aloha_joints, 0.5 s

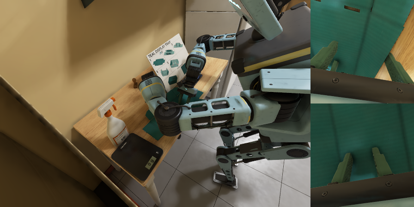R joints 108 21 -98 114 -118 58 27, 418 58 18, 15 46 -88, 95 -30 0, 40. L joints 112 29 -89 84 97 -85 -55, 534 118 44, -19 -16 -97, 93 -34 -13, 93. Torso joints 361. Base. Camera 247 677 658, 37 -62 -69, -90 -41 -12
[1.957, 0.504, -1.553, 1.466, 1.701, -1.485, -0.957, 0.85, 1.890, 0.363, -1.705, 1.993, -2.056, 1.007, 0.465, 0.37, 0.361, 0.000, 0.000, 0.000]

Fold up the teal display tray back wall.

[1.950, 0.717, -1.534, 1.870, 1.592, -1.396, -0.750, 0.84, 1.872, 0.351, -1.724, 1.965, -2.062, 1.003, 0.457, 0.37, 0.360, 0.000, 0.000, 0.000]
